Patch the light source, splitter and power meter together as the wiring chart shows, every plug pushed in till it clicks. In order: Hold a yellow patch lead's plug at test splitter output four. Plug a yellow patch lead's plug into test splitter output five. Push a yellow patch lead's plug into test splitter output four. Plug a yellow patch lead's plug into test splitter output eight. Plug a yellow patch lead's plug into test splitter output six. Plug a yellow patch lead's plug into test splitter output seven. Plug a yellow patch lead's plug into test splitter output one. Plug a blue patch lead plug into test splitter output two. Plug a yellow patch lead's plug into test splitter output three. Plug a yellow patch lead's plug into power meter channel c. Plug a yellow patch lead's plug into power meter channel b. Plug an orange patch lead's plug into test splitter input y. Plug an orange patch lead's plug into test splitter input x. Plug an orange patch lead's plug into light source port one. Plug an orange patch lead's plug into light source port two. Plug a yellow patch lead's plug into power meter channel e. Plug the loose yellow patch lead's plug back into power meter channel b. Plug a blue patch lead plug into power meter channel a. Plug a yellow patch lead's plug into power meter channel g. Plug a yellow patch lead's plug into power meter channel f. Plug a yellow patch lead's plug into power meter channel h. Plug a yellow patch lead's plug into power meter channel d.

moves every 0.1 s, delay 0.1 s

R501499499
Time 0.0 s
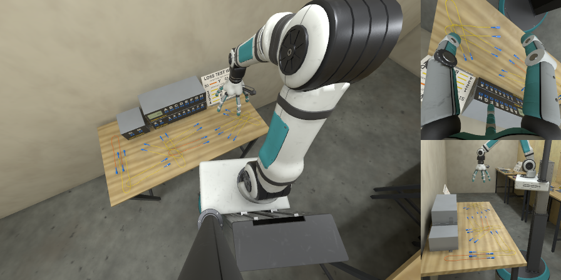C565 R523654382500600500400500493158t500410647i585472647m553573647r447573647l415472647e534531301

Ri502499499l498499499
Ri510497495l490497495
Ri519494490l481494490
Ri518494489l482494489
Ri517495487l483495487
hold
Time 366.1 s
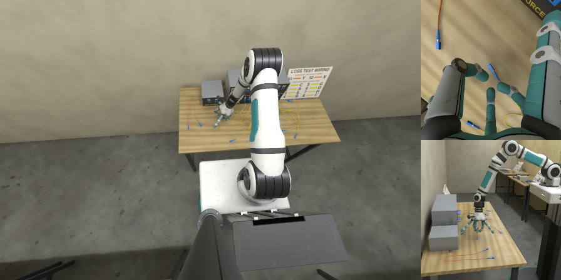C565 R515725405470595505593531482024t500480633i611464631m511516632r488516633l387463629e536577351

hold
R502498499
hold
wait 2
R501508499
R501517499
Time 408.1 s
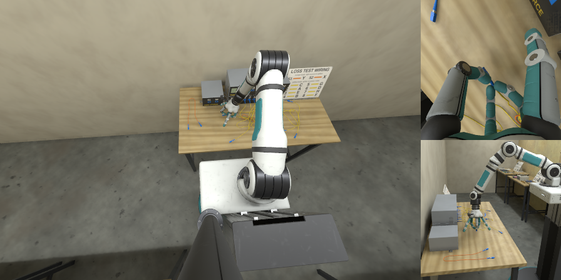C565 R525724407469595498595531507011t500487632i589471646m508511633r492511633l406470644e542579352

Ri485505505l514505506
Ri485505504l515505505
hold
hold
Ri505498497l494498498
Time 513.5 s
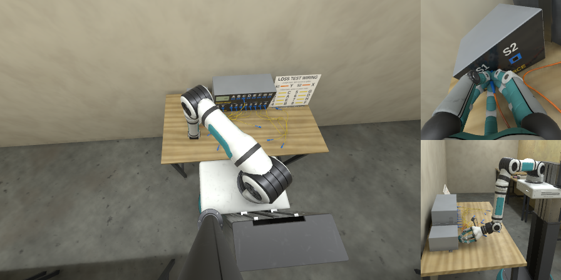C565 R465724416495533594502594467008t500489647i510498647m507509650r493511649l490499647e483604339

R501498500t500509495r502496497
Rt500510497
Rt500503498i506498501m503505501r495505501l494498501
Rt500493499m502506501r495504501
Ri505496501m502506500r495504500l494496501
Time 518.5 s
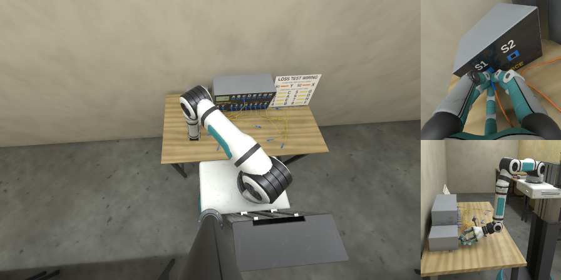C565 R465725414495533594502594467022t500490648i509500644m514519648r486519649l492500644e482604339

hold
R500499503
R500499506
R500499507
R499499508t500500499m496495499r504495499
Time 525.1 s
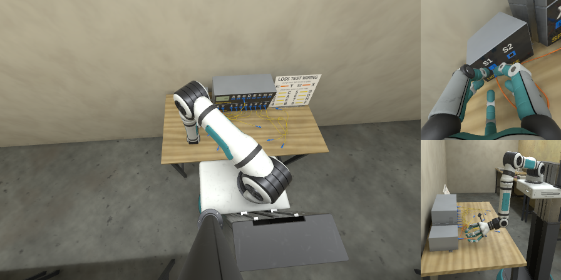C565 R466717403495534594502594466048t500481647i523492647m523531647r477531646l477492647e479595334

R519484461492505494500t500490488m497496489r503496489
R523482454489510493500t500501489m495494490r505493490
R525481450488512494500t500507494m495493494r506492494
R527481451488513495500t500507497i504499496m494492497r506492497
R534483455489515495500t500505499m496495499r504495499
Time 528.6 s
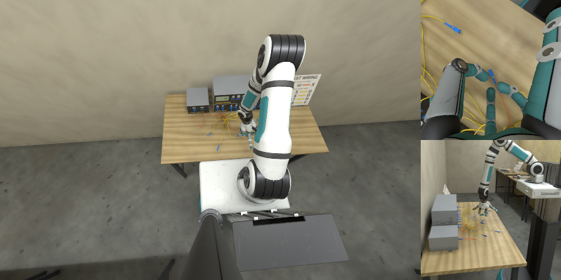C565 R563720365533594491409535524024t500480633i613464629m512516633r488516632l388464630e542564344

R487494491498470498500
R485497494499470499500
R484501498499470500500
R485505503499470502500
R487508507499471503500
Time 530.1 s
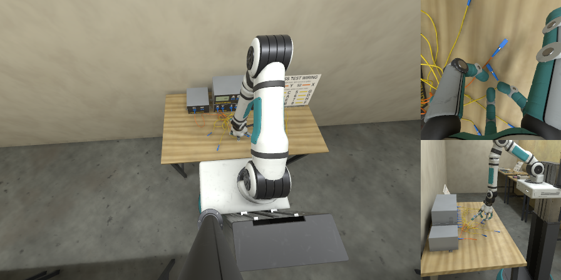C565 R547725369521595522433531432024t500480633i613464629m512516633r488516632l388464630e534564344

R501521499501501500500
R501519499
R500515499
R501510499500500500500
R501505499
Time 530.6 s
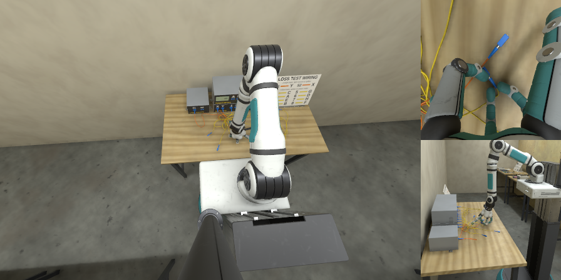C565 R547736369522595522433531433024t500480633i613464629m512516633r488516632l388464630e534574349

hold
Rr500501501
hold
Rt500502500m499499500r501500501l499500499
Rt500505500m497496500r503497501
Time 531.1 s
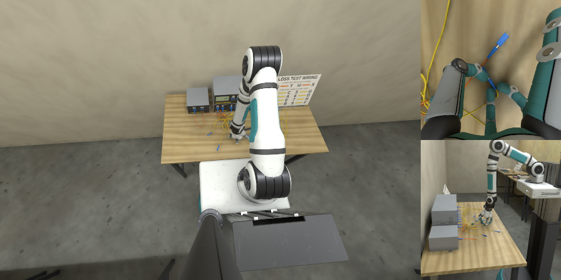C565 R547736369521595522433530433023t500480633i613464629m512516632r488515632l388464630e534575350

Rt500505500
Rt500504500m497496500r503496500
Rt500502499i499500501m499499499r502498499
Rt500504497i495501504m498497497r503497497l501500501
Rt500504497i494502505m497497497r503497497l505501504
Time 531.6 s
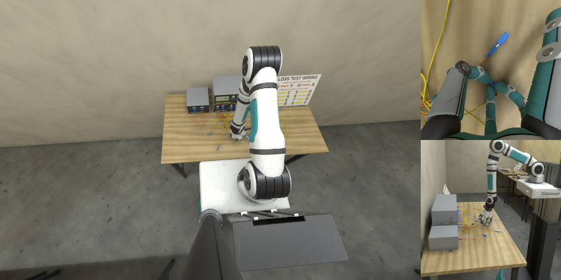C565 R547736369521595522433530433013t500486632i613464629m509511632r491512633l389464631e534575350

Ri494502505l507502506
Ri494502505l507502505
Ri494502505m498499500l506502505
Ri494502504l505502503
R501499499i494502504m499500500l505502503
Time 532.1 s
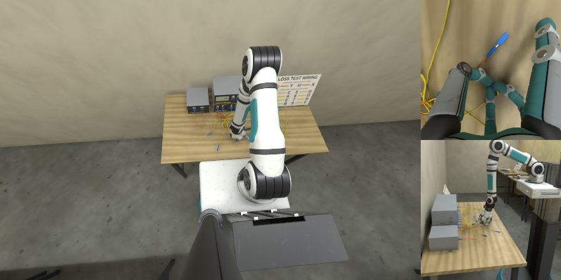C565 R547736369522595522433531433008t500489630i603466637m508509631r491510631l398467638e534575350

R501496499t500500501i494502504r502499500l503501502
R501490500t500499501i494502504m499501500r502500500l503501502
R501474500i498501501l501500500
R501462499i502499499l498499499
R501472498t500500501i505498497r501500500l496499497
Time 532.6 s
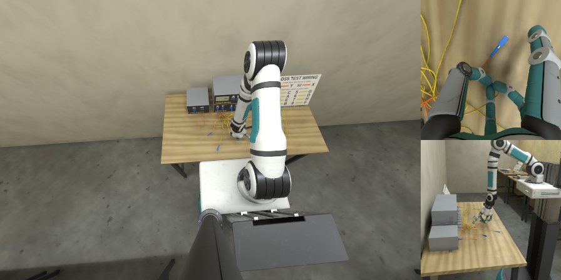C565 R547728369522595522433531433009t500489631i596469642m508509631r492510632l403469641e534570347

R501490498i505498497m499501500l496499497
Rt500500501i505499497l496499497
Ri504499497l495498497
Ri504499497m499500501l495498497
Ri493502504l507502504
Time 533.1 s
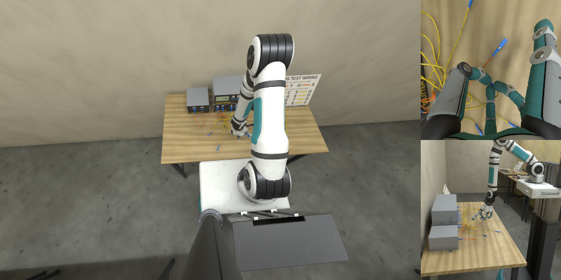C565 R547724369522595522433531433009t500489632i603467637m508510632r492511632l395466636e534563343

Rt500499500i490503506l505502504
Ri486504508l513504509
Ri486504507l514504508
Ri486505506m499501499l514504507
Ri486505506l514505507
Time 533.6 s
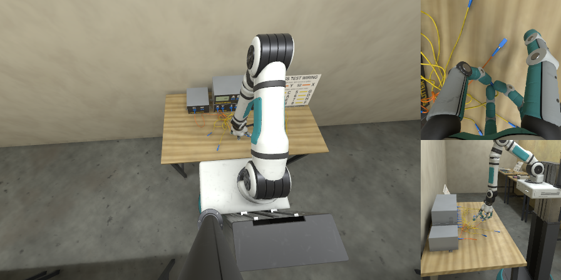C565 R547724369522595522433531433010t500488632i588471646m508510633r491511632l410471646e534563343

Ri485505505l515505506
Ri485505504m499500500l515505505
Ri485505503l515505504
Ri485505502l515505503
hold
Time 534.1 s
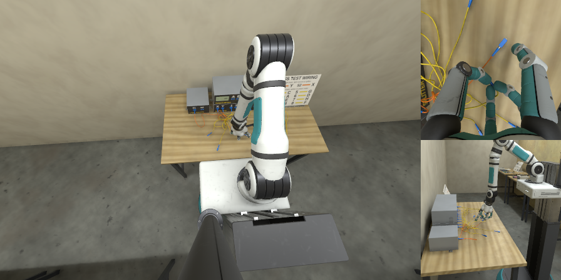C565 R547724369522595522433531433010t500488632i566479652m508510632r491511632l433478654e534563343

hold
Ri502499498l494498498
Ri485505500l511504501
Ri485505500l515505501
Ri485505499
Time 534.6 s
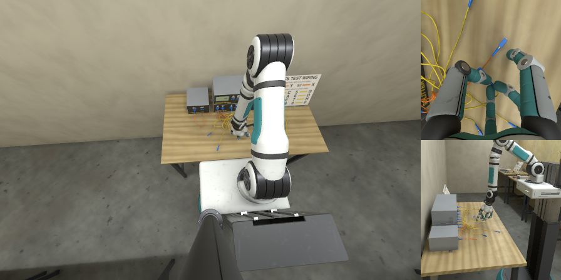C565 R547724369522595522433531433010t500488632i552483653m508510632r491511632l443481656e534563343

Ri485505498l515505499
Ri486504498l515505499
Ri488504498l515505498
Ri489504498l515505497
hold
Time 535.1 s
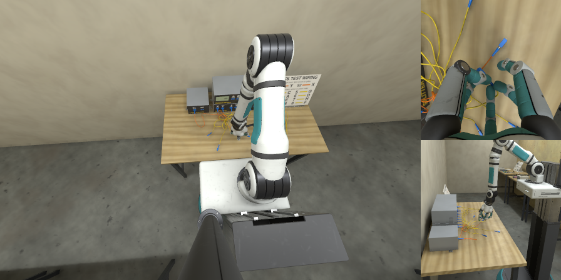C565 R547724369522595522433531433010t500488632i531490650m508510632r491511632l467489655e534563343

hold
Ri490503497l507502497
Ri490503497
Rl505502497
Rl505502497
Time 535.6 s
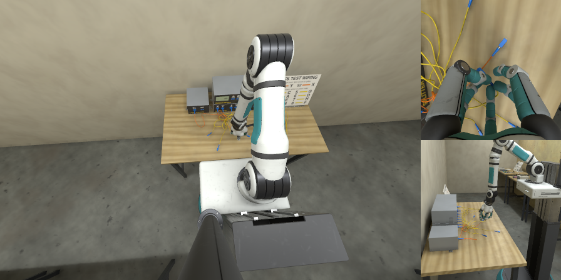C565 R547724369522595522433531433010t500488632i518494647m508510632r491511632l479493651e534563343

hold
Rl504501497
hold
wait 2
Rt500496508i494502500l506502500
hold
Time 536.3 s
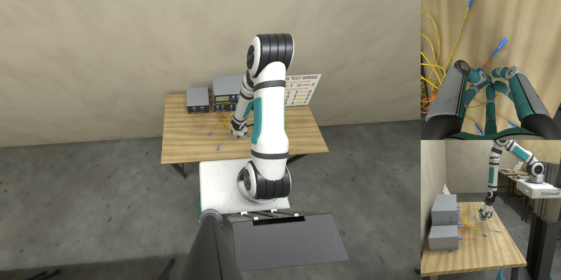C565 R547724369522595522433531433010t500488632i516495647m508510632r491511632l485495646e534563343

Rt500496507i494502499l506502499
Rt500494507i495501500l506502499
Rt500492507l506502499
Rt500491507i496501500l506502499
hold
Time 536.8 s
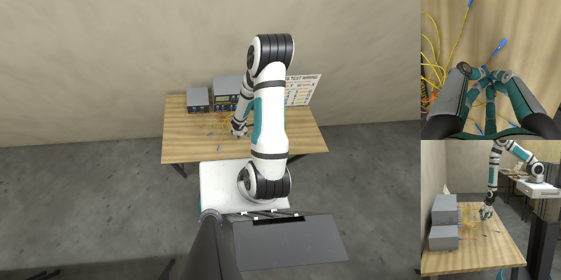C565 R547724369522595522433531433016t500480644i510497648m508510633r491511633l490497648e534563343

hold
hold
Rt500502498i492501495m504505499r496505499l507501496
Rm506509505r495509505
Rm506510507r494510507
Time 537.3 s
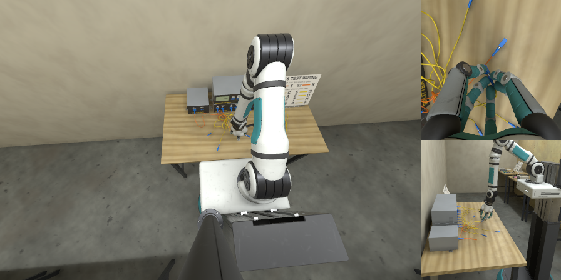C565 R547724369522595522433531433021t500474648i509498648m509511632r491511632l491498648e534563343

Rm504507505r496507505
Ri494501497m503504504r497504504
Rr498502503l508500496
hold
hold
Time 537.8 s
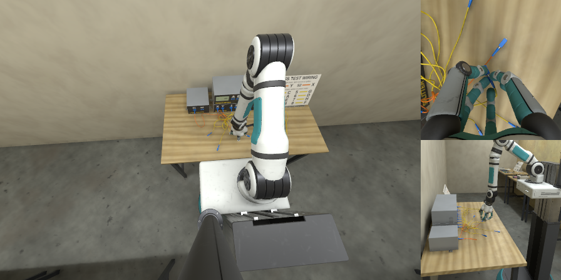C565 R547724369522595522433531433036t500476646i508498647m516522640r484522640l490499648e534563343

hold
Rt500508500
hold
hold
Rt500507499
Rt500508499
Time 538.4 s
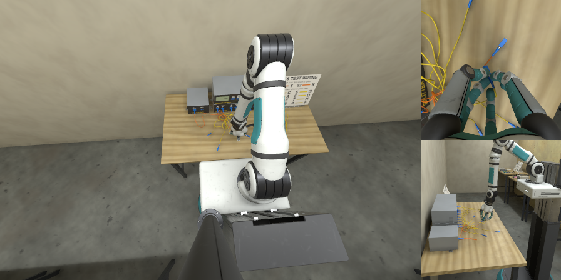C565 R547724369522595522433531433033t500482647i509499647m517522641r484522641l490499648e534563343

Rt500508498
hold
hold
hold
R500500498497495496500
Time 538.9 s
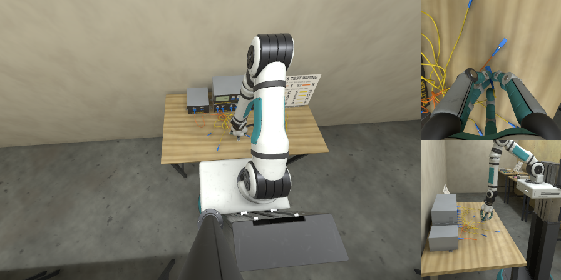C565 R547724369522595522433531433029t500488646i509500647m517522641r484522641l491499648e534563343

R498501497493490492500
R497502496491488490500
R498503496491488490500
R498503496491487491500
R498502496492487491500
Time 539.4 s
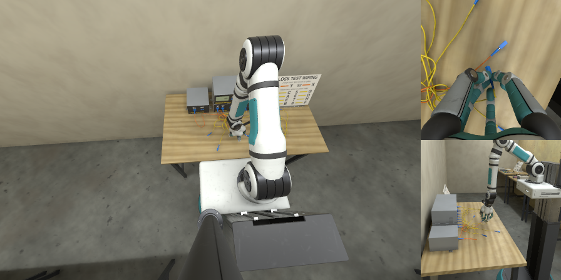C565 R546725368531594515449530419028t500488646i509500647m517522641r484522641l491499648e529565344

R498502495492488491500
R498502495491488491500
R498502496491488490500
R498502496492488490500
R498502496492488491500
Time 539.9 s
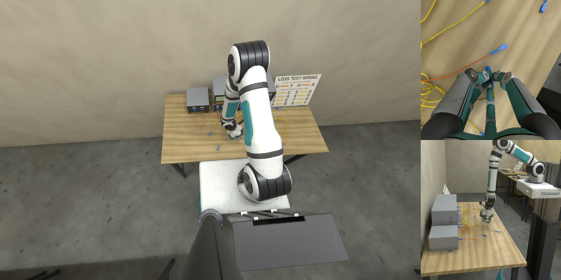C565 R545726366545589509474522406028t500488646i509500647m517522641r484522641l491499648e521570345

R499503496492488492500
R500506497495493495500
R500508499
R501508499
R501506499
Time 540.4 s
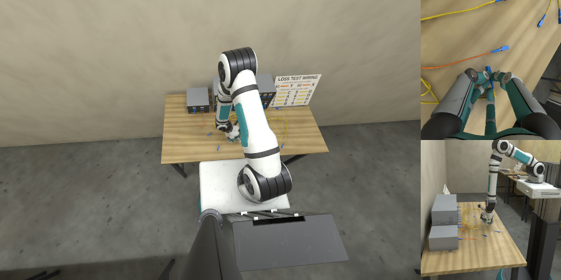C565 R545729364553584507491514401028t500488646i509500647m517522641r484522641l491499648e515575347

R501503499500499500500
hold
hold
hold
Rt500491499i506498501l494498501
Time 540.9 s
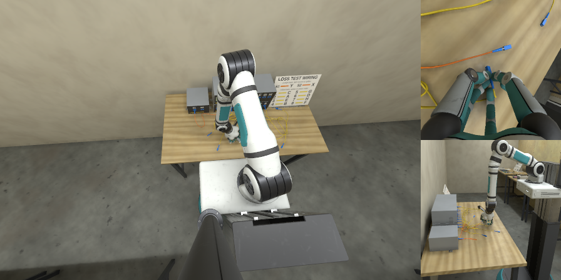C565 R544731364554584507492513401028t500488646i509500647m517522641r484522641l491499648e515577348

hold
Rt500491499i506498501l494498501
Rt500491500i506497500m499499502r501499502l494498500
Rt500495501i506496500m497496501r503496501l494497500
Ri505496500m496495501r504495501l494497500
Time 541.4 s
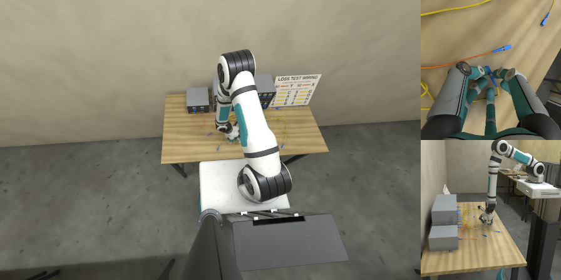C565 R544731364553584507492513401036t500476645i516497648m516522642r484521642l484497648e515577348

Rt500500501i504497500m497496501r503497501l495497500
Rt500501501i502498499m498499502r501499502l497498499
Rm500500502r500500502l499499498
Rm501502502r499501502
Rm501502503r499502503
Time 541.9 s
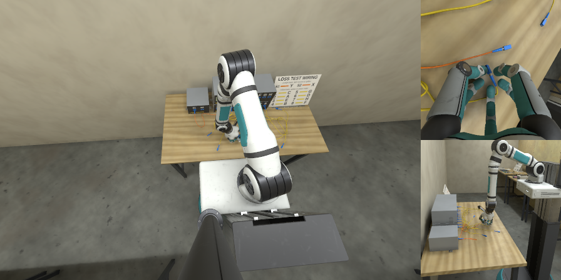C565 R544731364553584507492513401030t500476647i521493647m513518644r487518644l479493647e515577348

hold
hold
R498498502
R495496504
R496490503
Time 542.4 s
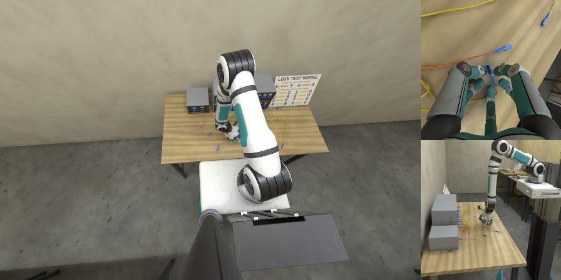C565 R544730365553584507492514401033t500476647i521493647m514520647r485520647l479493646e515577348

R499482501
R500473500
R501470500
R501480499
hold
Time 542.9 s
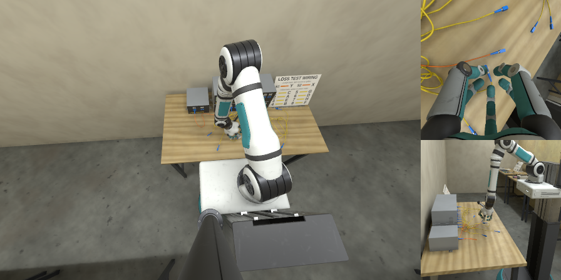C565 R542719366553584508492514401033t500476647i521493647m514520647r485520647l479493646e515567343

R501499499
hold
hold
hold
hold
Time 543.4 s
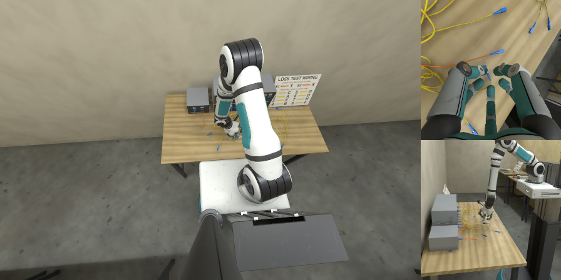C565 R543718366553584507492513401033t500476647i521493647m514520647r485520647l479493646e516566342

hold
hold
hold
hold
hold
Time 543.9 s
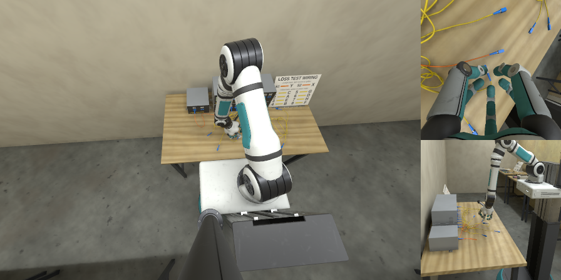C565 R543718366553584507492513401033t500476647i521493647m514520647r485520647l479493646e516566342

hold
R505497495502506501500t500484497i549484505m497496486r503496486l451484505
R509495490504512502500t500487493i592470482l408470483
R511494487506518503500t500494489m499498489
R512493486507523503500t500504489
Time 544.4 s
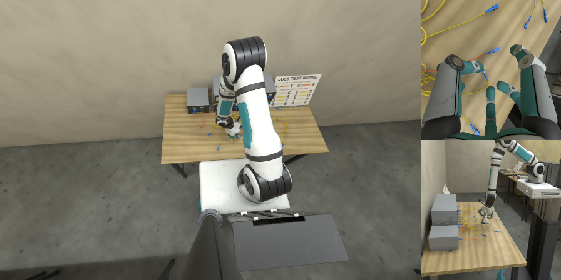C565 R545717363553585504480517404033t500464642i584472647m511515634r489516635l415473647e517564341

R512493486508526503500t500508493i516495488
R512494487509526503500t500507497
R513495488508526503500t500506499
R514496491508526503500t500506499
R515500496508526502500t500507500
